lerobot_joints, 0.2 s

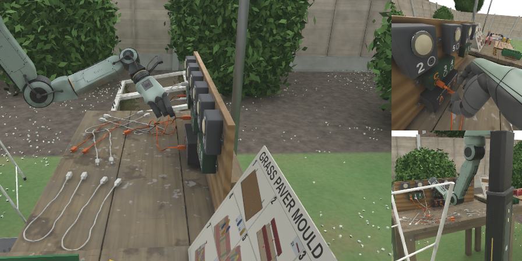R joints 18 21 92 -42 -87 95, 635 -331 148, 43 -24 -87, -37 -92 7, 15, tips 22 33 129, 23 80 131, 8 53 89, -13 48 80. Torso joints 659. Base. Camera -85 -1376 613, 58 72 -38, 79 -62 3
{"j1.pos": 17.9, "j2.pos": 21.2, "j3.pos": 92.3, "j4.pos": -42.4, "j5.pos": -86.8, "j6.pos": 95.2, "grip.pos": 13, "thumb_x.pos": 22.1, "thumb_y.pos": 32.6, "thumb_z.pos": 128.7, "index_x.pos": 23.0, "index_y.pos": 80.4, "index_z.pos": 130.8, "middle_x.pos": 8.3, "middle_y.pos": 52.5, "middle_z.pos": 89.1, "ring_x.pos": -13.5, "ring_y.pos": 48.4, "ring_z.pos": 79.6, "t1.pos": 658.8, "forward.pos": 0.0, "left.pos": 0.0, "turn_left.pos": 0.0}

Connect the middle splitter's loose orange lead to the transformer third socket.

{"j1.pos": 19.8, "j2.pos": 17.2, "j3.pos": 99.3, "j4.pos": -36.8, "j5.pos": -83.2, "j6.pos": 85.0, "grip.pos": 13, "thumb_x.pos": 22.0, "thumb_y.pos": 32.1, "thumb_z.pos": 128.7, "index_x.pos": 22.8, "index_y.pos": 80.6, "index_z.pos": 130.8, "middle_x.pos": 8.3, "middle_y.pos": 52.7, "middle_z.pos": 88.7, "ring_x.pos": -13.5, "ring_y.pos": 48.5, "ring_z.pos": 79.3, "t1.pos": 658.9, "forward.pos": -0.1, "left.pos": 0.0, "turn_left.pos": 0.0}
